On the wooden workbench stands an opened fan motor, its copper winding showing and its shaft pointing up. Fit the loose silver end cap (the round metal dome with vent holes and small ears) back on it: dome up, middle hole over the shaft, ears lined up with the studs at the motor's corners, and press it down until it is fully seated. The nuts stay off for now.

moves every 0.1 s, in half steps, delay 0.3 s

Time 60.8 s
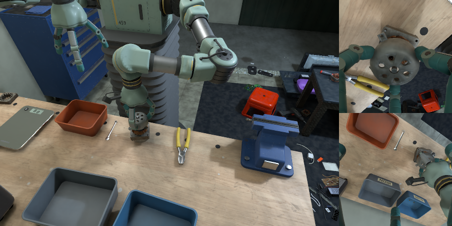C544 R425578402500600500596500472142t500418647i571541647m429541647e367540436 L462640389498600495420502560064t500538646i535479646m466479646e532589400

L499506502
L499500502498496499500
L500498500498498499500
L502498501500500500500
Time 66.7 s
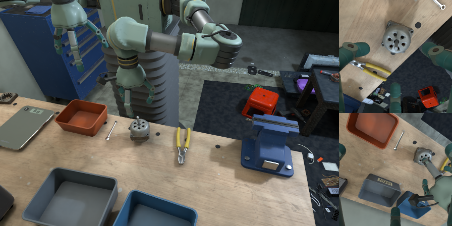C544 R425578402500600500596500472142t500418647i571541647m429541647e367540436 L462619389498600495420502560083t500550646i542476646m457475646e531573397

hold
hold
hold
hold
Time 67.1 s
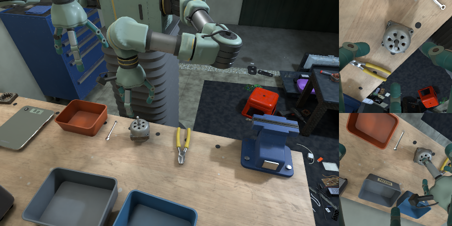C544 R425578402500600500596500472142t500418647i571541647m429541647e367540436 L462619389498600495420502560083t500550646i542476646m457475646e531573397

done
